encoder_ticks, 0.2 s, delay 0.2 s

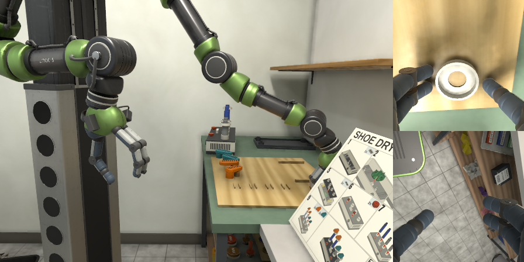R joints -1 -46 139 0 -111 1, 200 -219 191, 37 0 -93, 93 0 37, 60, tips 0 -39 145, 12 38 146, -12 38 146. L joints 0 27 41 -13 -29 -161, 657 229 27, 0 -1 -100, 99 16 0, 61, tips 0 39 146, 12 -39 147, -12 -40 147. Torso joints 791. Base. Camera 520 -685 396, -32 92 -21, 94 33 1
2040,1527,3627,2051,783,2056,60,0,-39,145,12,38,146,-12,38,146,2045,2354,2513,1904,1724,214,61,0,39,146,12,-39,147,-12,-40,147,791,0,0,2048

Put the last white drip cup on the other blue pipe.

2040,1527,3627,2051,782,2056,60,0,-40,145,12,37,146,-12,37,146,2045,2356,2505,1903,1729,215,46,0,31,146,12,-31,147,-12,-32,147,791,0,0,2048
